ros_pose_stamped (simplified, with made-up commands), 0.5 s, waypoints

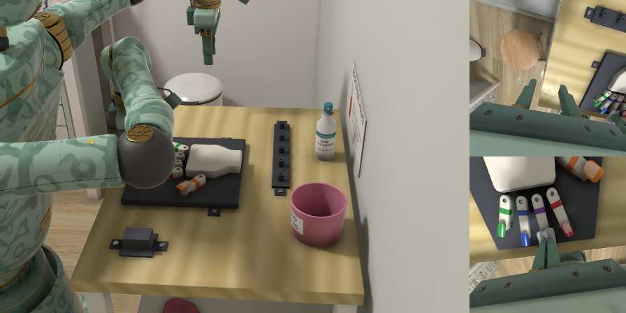R 358 73 52, 0 1 -100, 8 -100 -1, 2. L 476 362 142, 1 1 -100, 0 -100 -1, 45. Base. Camera 638 -901 725, -7 82 -57, 100 7 -2
right_pose: {position: {x: 0.3583, y: 0.0727, z: 0.0518}, orientation: {x: -0.999, y: -0.038, z: 0.000, w: 0.005}}
right_gripper: {position: 0.0021}
left_pose: {position: {x: 0.4760, y: 0.3623, z: 0.1420}, orientation: {x: -1.000, y: 0.001, z: -0.004, w: 0.003}}
left_gripper: {position: 0.0452}
base: {forward: 0.0000, left: 0.0000, turn_left: 0.000}

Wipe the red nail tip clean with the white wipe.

right_pose: {position: {x: 0.3663, y: 0.0737, z: 0.0513}, orientation: {x: -0.999, y: -0.039, z: 0.000, w: 0.005}}
right_gripper: {position: 0.0012}
left_pose: {position: {x: 0.4761, y: 0.3623, z: 0.1420}, orientation: {x: -1.000, y: 0.001, z: -0.004, w: 0.003}}
base: {forward: 0.0000, left: -0.0001, turn_left: 0.000}
